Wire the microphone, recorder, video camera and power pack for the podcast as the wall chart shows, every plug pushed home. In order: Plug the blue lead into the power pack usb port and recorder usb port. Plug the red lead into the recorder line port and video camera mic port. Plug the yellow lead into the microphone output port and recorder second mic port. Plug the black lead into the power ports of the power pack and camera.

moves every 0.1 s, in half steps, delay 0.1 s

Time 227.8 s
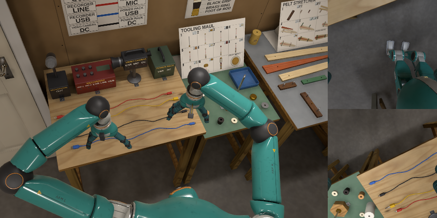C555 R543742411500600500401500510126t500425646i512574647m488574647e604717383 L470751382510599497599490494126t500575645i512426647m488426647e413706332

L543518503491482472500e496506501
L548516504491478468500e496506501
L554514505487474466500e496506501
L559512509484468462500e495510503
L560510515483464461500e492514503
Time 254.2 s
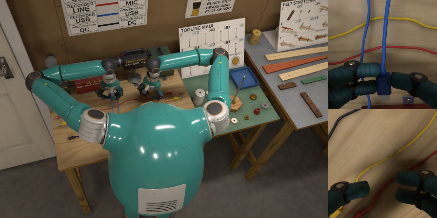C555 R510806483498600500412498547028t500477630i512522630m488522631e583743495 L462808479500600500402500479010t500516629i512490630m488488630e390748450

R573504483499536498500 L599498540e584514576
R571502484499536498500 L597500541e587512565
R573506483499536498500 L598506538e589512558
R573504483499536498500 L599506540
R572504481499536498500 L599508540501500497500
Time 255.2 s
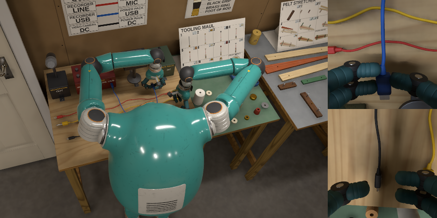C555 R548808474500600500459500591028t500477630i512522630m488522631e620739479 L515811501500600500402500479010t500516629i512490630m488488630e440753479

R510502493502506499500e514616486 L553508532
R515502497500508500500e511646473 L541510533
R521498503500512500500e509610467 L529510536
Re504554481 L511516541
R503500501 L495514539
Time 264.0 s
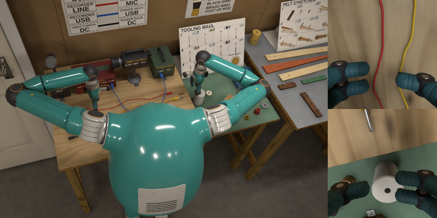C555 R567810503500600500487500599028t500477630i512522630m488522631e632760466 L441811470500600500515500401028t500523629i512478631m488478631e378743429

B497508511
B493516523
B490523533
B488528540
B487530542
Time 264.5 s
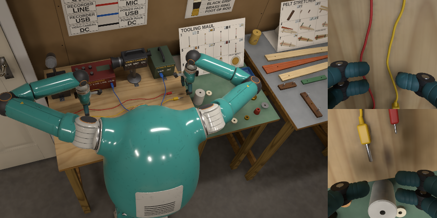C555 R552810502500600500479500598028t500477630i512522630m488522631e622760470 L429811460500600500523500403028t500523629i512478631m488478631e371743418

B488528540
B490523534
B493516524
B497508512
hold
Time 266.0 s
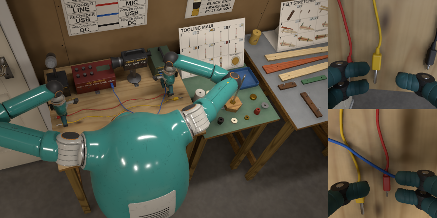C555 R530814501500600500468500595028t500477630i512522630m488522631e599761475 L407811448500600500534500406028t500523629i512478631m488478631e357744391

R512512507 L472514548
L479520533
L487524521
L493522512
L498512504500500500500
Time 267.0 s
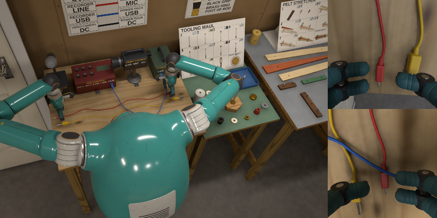C555 R533816503500600500474500597028t500477630i512522630m488522631e601761473 L400818458502600495533495406028t500523629i512478631m488478631e358750398

R507508507500532500500 L496522508487506494500
R505514504500520500500 L498520501492504496500
R499518503500510500500 L501518497
R496522501500500500500 L499516498
R493522500500492500500 L500512500501500502500
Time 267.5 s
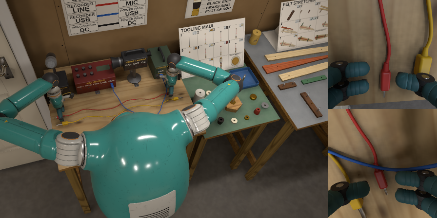C555 R534819504500600500494500600028t500477630i512522630m488522631e602762472 L400823459505599487529486405028t500523629i512478631m488478631e360754402

R492520498500486500500 L499506503504500502500
R493518497500482500500 L498502508509500503500
R495514496500482500500 L495502511516500506500
R496510498500486500500 L497504509519500507500
R497506499i500500501 L499504506515500504500
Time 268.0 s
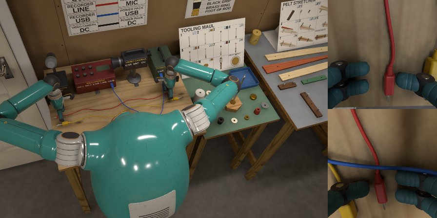C555 R532824504500600500480500598028t500477630i512522630m488522631e600765473 L399825461501600495530495405028t500523629i512478631m488478631e360754401

R500506500 L499504503
hold
L500502500
hold
hold
Rt500505500i500495500m500495500 Lt500493500i500505500m500505500
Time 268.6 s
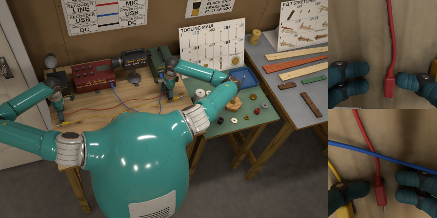C555 R532824504500600500478500598028t500477630i512522631m488522631e600765473 L399826462500600500530500405028t500523629i512478630m488478631e359754399

L497502499
Ri500495500m500495500 Li500505500m500505500
Rt500503500i500495500m500495500 Li500505500m500505500
Ri500495500m500495500 Lt500498500i500505500m500505500
Rt500503500i500495500m500495500 Lm500505500
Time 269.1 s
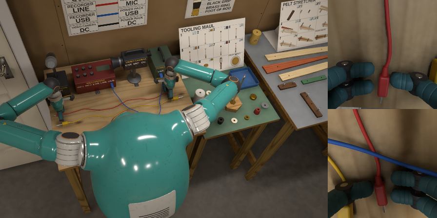C555 R532824504500600500478500598017t500482630i512516630m488516630e600766473 L399826462500600500530500404015t500517629i512484630m488484630e359754399

Rt500503500i500495500m500495500 Lt500497500i500505500m500505500
Rt500504500i500495500m500495500 L500500500t500497500i500504500m500505500
Rt500504500i500495500m500495500 Lt500496500i500504500m500505500
Rt500499500i500495500m500501500 Lt500502500i500505500m500499500
Ri500495500 Li500502500
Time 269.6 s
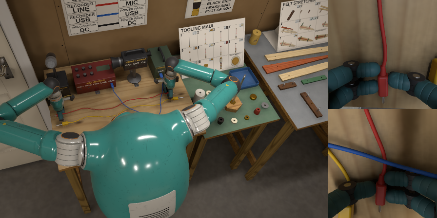C555 R532824504500600500478500598008t500485630i512510631m488510631e600766473 L399826462500600500530500405007t500514630i512490630m488489631e359754399

Rt500502499i500499499m500498499 Lt500498499m500502499
Rt500505498i500499499m500496499 Lt500495498i500500499m500504498
Rt500507497i500498498m500494498 Lt500493497i500501498m500505498
Li500502498
Li500503498m500505498
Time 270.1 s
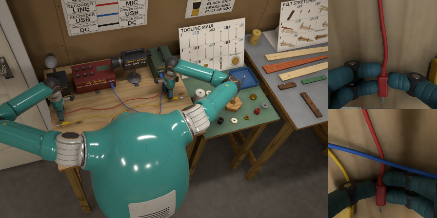C555 R532824504500600500478500598006t500485629i512508630m488510630e600766473 L399826462500600500530500405006t500513629i512491630m488489630e359754399

hold
R500500500 L500498500
R500492500 L500490500
R501480502 L500480500
R506466501 L500472500500504500500
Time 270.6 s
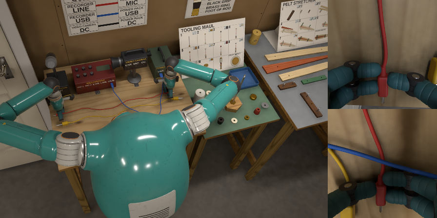C555 R532823504500600500478500598006t500486629i512508630m488510630e600765473 L398824462500600500530500405006t500513629i512491630m488489630e359754399

R510456501500498500500 L503466501503510501500
R511452502500494500500 L506458501506518501500
R511452502500486500500 L509454503506526501500e498470497
R513456501500476500500 L522458507506532501500
R512458499500468500500 L537466512508534502500
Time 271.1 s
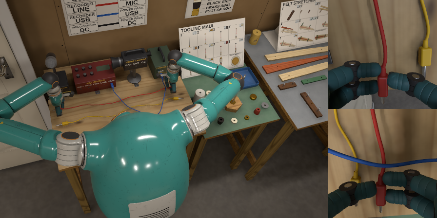C555 R535811504500600500471500596006t500486629i512509630m488510630e602759473 L400814462499600504514504401006t500513629i512491630m488489630e358748398

R510458501500466500500 L546478515507536500500
R507456500500464500500 L548486518507534500500
R502456499499464498500 L550492517507534500500
R493456497497464499500 L553496518509534499500
R481462496498464501500 L553496518509534499500
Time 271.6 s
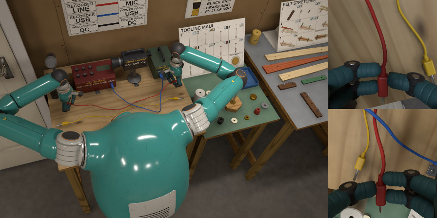C555 R536800504500600500442500581006t500486629i512509630m488510630e604753472 L413809467501599511482511402006t500513629i512491630m488489630e360748404

R471470496500464500500 L551496519508534497500
R464478493500464500500 L551498519508534497500
R458484492500464500500e471490524 L551498519508534497500
R456490491500464500500e471484524 L550496517507534496500
R456492491500464500500e468490524 L550496517507534496500
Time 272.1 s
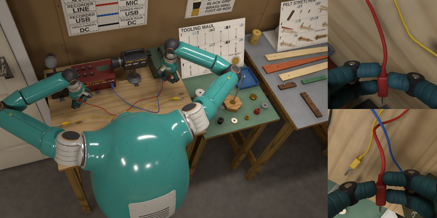C555 R527793502500600500418500557006t500486629i512509630m488510630e597751478 L427808472508598517452519414006t500513629i512491630m488489630e364751412

R456494491498464501500e467492522 L551496519508534494500
R457492493498464501500e467486522 L551496519508534494500
R457494493500464500500e464492522 L551496519506534494500
R456494491500464500500e466500521 L551498519506534494500
R456492491501464502500e464492519 L550496522506534494500
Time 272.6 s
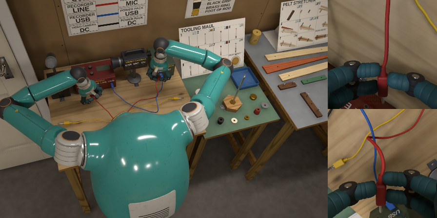C555 R515791500500600500403501526006t500486629i512509630m488510630e588748484 L441807477519596519429526435006t500513629i512491630m488489630e369754420

R456494491501464502500e464484519 L549502520506534494500
R456494491500464500500e462488518 L545504525506534494500
R455494494498466501500 L539510529504532492500
R455494497498464501500 L526520536504532492500
R457498500500464500500 L510530537503530493500
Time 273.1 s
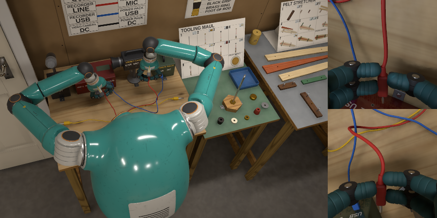C555 R503789498500600500400500493006t500486629i512508630m488510630e577746489 L453808483530594515414534461006t500513629i512491630m488489630e375757428

R458500509500464500500 L498530533504522495500
R463502517501468502500e465490509 L492528524502514496500
R474506522501476502500e477480506 L493524519
R484508527501484502500e485486503 L494516516
R492510527500492500500 L496510508
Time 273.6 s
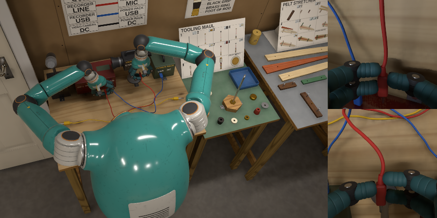C555 R494790501500600500406500465006t500486629i512508630m488510630e568744492 L453815491535593512411537475006t500513629i512491630m488489630e379762430

R493506522
R496504512 L500502500
hold
hold
R498500501
R494498509500498500500 L501500509504500502500
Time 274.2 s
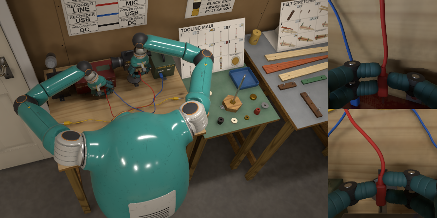C555 R493791505500600500407500463006t500486629i512508630m488510630e566745493 L453816491535593512411537474006t500513629i512491630m488489630e379763430

R491496516500496500500 L501502516508500504500
R492498517500496500500 L501500516507498503500
R494500513 L499500513
R497500507 L497500507
hold
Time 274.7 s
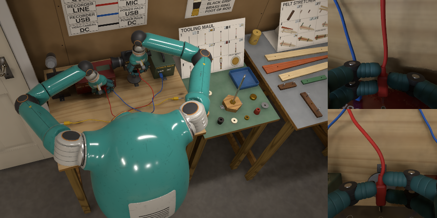C555 R491791509500600500408500461006t500486629i512508630m488510630e563745493 L453816494533593516410537475006t500513629i512491630m488489630e380763431

hold
R500500500
L500500500
R499500506503500501500 L498500504
R497500509 L497500507501502502500
R497500509 L498500508
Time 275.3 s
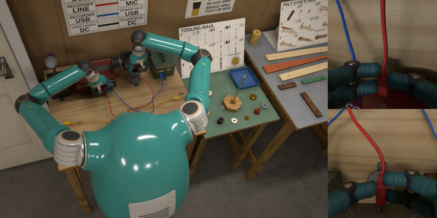C555 R491791510500600501408500461006t500486629i512508630m488510630e563745493 L452816495533593516410537475006t500513629i512491630m488489630e380763431

L498500508500500500500
R499500506 L497500507
R497500507 L497500507
R497500509 L498500508
R495500511 L498500511
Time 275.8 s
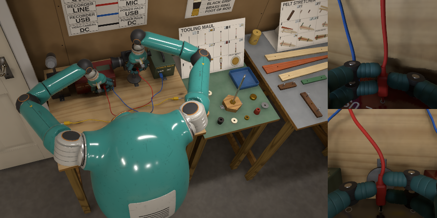C555 R490791511500600501408500461006t500486629i512508630m488510631e562745493 L452816497533593516410536476006t500513629i512491630m488489631e381763432

R496500512 L496500512
R496500515 L494500513
R496502515 L494500516
R494500516 L494500516
R493500519 L492500517
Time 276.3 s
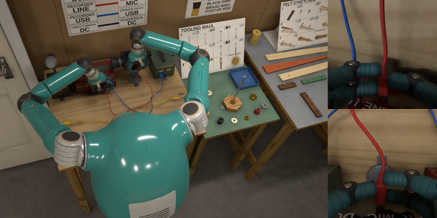C555 R489791513500600501408500461006t500486629i512509630m488510631e561745493 L451816499533593516410536476006t500513629i512491630m488489630e382763433

R494500521 L492500520
R495500518
L493500514
R497500514
hold
R496500512
R499500506 L498500504
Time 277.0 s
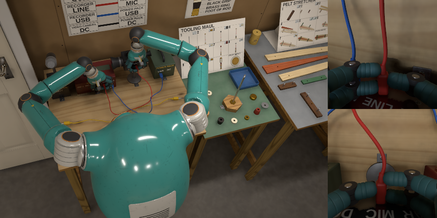C555 R489791514500600501408500461006t500486629i512509630m488510631e560745494 L451816500533593516410536476006t500513629i512491629m488489631e383763434

R502500496 L501500497e492494496
L501500497e493494497
L501500497e496498498
Le499500498
hold
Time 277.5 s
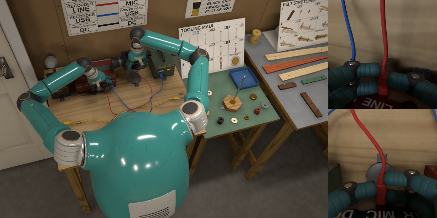C555 R489791514500600501408500461006t500486629i512509630m488510631e561745494 L451816500533593517410536476006t500513629i512491629m488489631e382762433

Rm500495498
Rt500502499i500500499m500499499 Lt500499499i500499500m500501499
Rt500496501i500508501m500507500 Lt500505501i500493501m500494500
Rt500492501i500512501m500512500 Lt500509501i500488501m500489500
Rt500491501i500512501m500512500 Lt500509501i500489501m500489500
Rm500508500 Lm500493500
Rt500497500m500503500 Lt500503500
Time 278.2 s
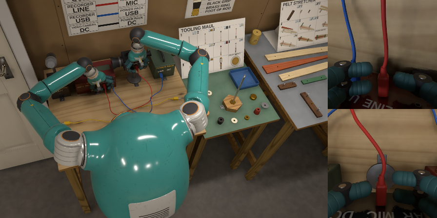C555 R489791514500600501408500461025t500478630i512520631m488520631e561745494 L451816500533593516410536476025t500522630i512480631m488480631e382762433

hold
hold
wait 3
R502484496 L496486493
R505470489 L493472486
R514460478500502500500 L489464473
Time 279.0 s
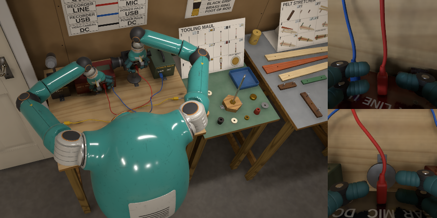C555 R490789513500600501408500461029t500476630i512522631m488522631e561744494 L450814499533593516410536476028t500524630i512478631m488478631e381762433

R526462471500504500500 L488466460500496500500
R532470472500514500500 L489472455499486503500
R533484473499526498500 L491482458496476505500
R537490473497532499500 L488490457494468506500
R540492473498534501500 L483492456494466506500
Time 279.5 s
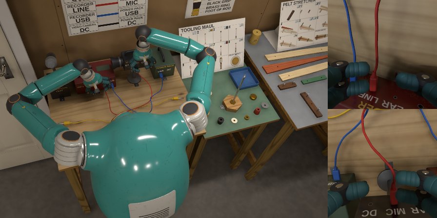C555 R497781506500600501403500474029t500476630i512522631m488522631e568740492 L447807489529594519413534464028t500524630i512478631m488478631e375757427

R544494476500536500500e545486484 L479496454493466507500
R546500479499536498500 L476498456493466507500
R547508483499536498500 L472502461493466507500
R546516486500536500500 L470504462492466506500
R544520490500534500500 L468504463492466506500
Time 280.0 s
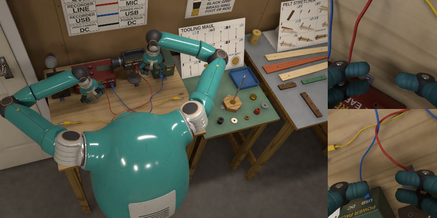C555 R509781500500600501400500507029t500476630i512522631m488522631e580738488 L440807477516596521427526436028t500524630i512478631m488478631e370754421

R544524490497534499500 L464506464492466506500
R541526489498536501500 L465506466492466503500e483486475
R539528491500536500500 L465506466492466503500
R540530492500536500500 L467506464491466504500
R539532491499534498500 L467506464491466504500
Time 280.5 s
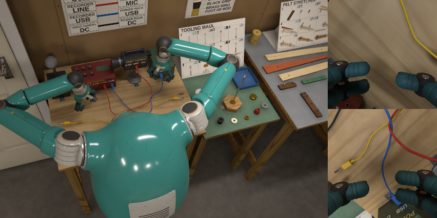C555 R520788498500600501408500539029t500476630i512522631m488522631e592739482 L430808467506598517451518415028t500524630i512478631m488478631e365751415

R539532491499534498500 L465506466489466502500
R539532491500536500500 L464508464491466501500
R537532490500536500500 L464508464491466501500
R535534491500536500500 L465508466491466501500
R533536492500534500500 L466510467490466499500
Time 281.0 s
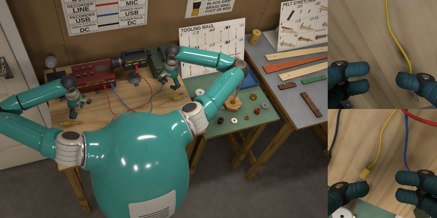C555 R531797495500600500426500567029t500476630i512522631m488522631e601739474 L421810458500600510480510402028t500524630i512478631m488478631e361750407

R532540493500534500500 L466512467490466499500
R526542492500536500500 L468518471492468498500
R520544494500536500500 L472522476492470498500
R517546496500534500500 L478524481494474499500
R513544498500530500500 L487520487494480499500
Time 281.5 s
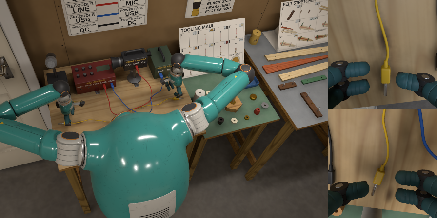C555 R538809494500600500452500588029t500476630i512522631m488522631e607740469 L412815450500600501510501401028t500524630i512478631m488478631e358749398

R511536498500526500500 L493512493497490499500
R506526498500520500500
R503514498500510500500
hold
R500500500
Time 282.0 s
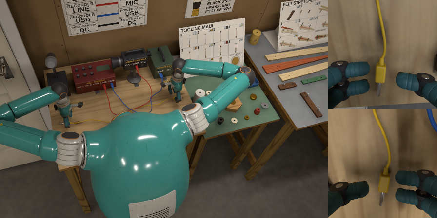C555 R540816493500600500468500595029t500476630i512522631m488522631e609743468 L411817448500600500517500401028t500524630i512478631m488478631e358749396

hold
R501502502500502500500 L500502500
R502510503500512500500 L496516501500504500500
R505520504500520500500e498502501 L494530502500508500500
R505526504500524500500 L494532502
R503524505500522500500 L496526501500502500500
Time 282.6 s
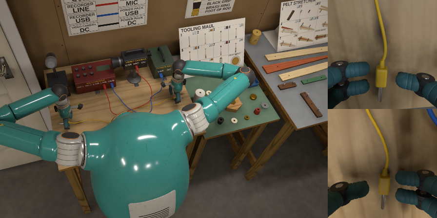C555 R540819494500600500478500598029t500476630i512522631m488522631e609744468 L410821449500600500513500401028t500524630i512478631m488478631e358751396

R501524502500512500500 L498520501500502500500
R500522500 L500514500
R500518500 L500512500
R500512500 L500510500
hold
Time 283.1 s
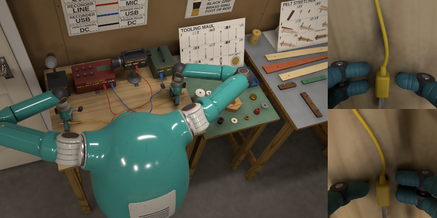C555 R541824494500600500486500599029t500476630i512522631m488522631e608746468 L410825449500600500512500401028t500524629i512478630m488478631e358754396

R502504499 Lt500499500
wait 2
Rt500506500i500496500m500496500 Lt500495500i500504500m500504500
Rt500507500i500495500m500495500 Lm500505500
Li500504500
Ri500495500m500495500 Lt500497501i500504501m500504501
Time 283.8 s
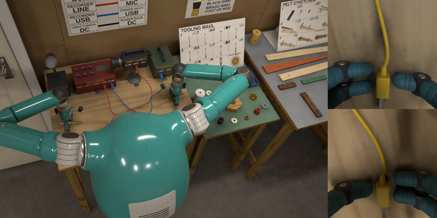C555 R541825494500600500486500599020t500482629i512519630m488519630e608747468 L410826449500600500512500401020t500519629i512481630m488482630e358754396

Rt500502500i500495500m500496500 Li500504501m500504501
Rm500496500 Lt500498501i500504501m500504501
Rt500502500i500496500m500496500 Lt500497500i500505500m500505500
Rt500503500i500496500m500496500 Lt500496500i500505500m500505500
Rt500498500i500496500m500501500 Lt500499500i500505500m500505500
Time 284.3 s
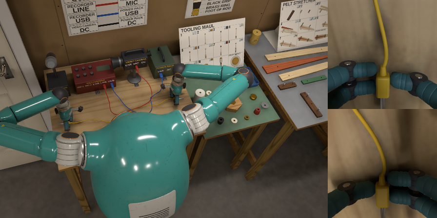C555 R541825494500600500486500599012t500484629i512513630m488514630e608747468 L410825449500600500512500401012t500516629i512487630m488487631e358754396

Ri500496500 Lt500502500i500505500m500499500
Ri500496500 Lt500500499i500500499m500501500
R500502500i500496501m500501501 Lt500497499i500500499m500502499
Ri500496501 Lt500494498i500501499m500504499
Ri500496501 Li500503499m500504498
